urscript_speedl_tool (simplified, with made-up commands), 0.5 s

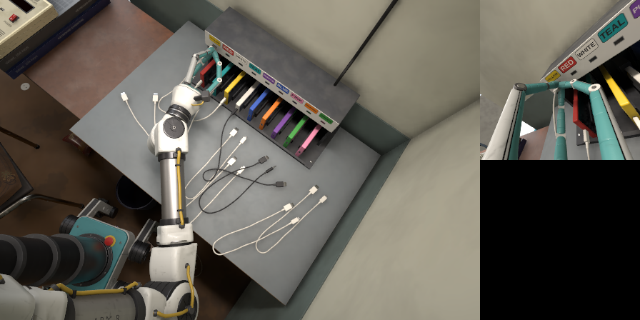R -19 694 536, 37 5 93, 25 96 -15, 0, tips 0 -7 198, 2 0 197, -6 8 199. Base. Camera 841, 8 95 31, 100 -8 0

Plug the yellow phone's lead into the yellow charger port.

speedl(in_tool([0.000, 0.001, -0.007, 0.00, 0.00, -0.02]), a=5)
rq_move(255)
set_thumb([0.000, -0.006, 0.003])
set_index([0.009, 0.005, 0.004])
set_middle([-0.009, 0.005, 0.005])
set_base([0.000, 0.000, 0.000])
